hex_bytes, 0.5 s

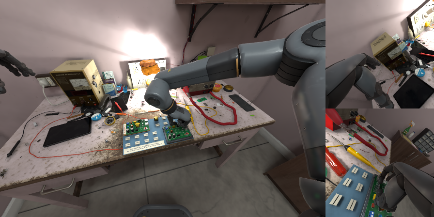R 75 411 326, -4 100 1, 100 4 8, 6, tips 17 31 108, 25 61 109, 6 45 64, -13 42 57. L -500 181 335, 0 100 -1, 21 -1 -98, 96, tips 17 13 122, 29 -106 123, 6 -107 125, -18 -107 121. Base. Head 0 43. Camera 465, 0 68 73, 100 0 0

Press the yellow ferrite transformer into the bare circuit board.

89A6FF7737F37FE801E3A7FF7D77FE80482E8018007EF8708037EB86F800800800800800800000800800800800800800800800800800800800800800800800800
